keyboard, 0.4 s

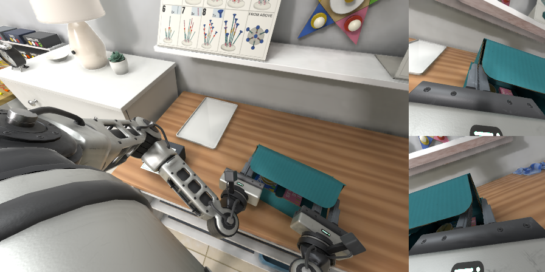R 325 440 191, 61 4 79, 79 7 -61, 22. L 150 439 310, 51 3 86, 86 -6 -51, 1. Base. Head 40 46. Camera 565, 0 72 69, 100 0 0

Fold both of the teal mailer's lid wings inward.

R> a6 s22 k2 q2 l1 L> x1
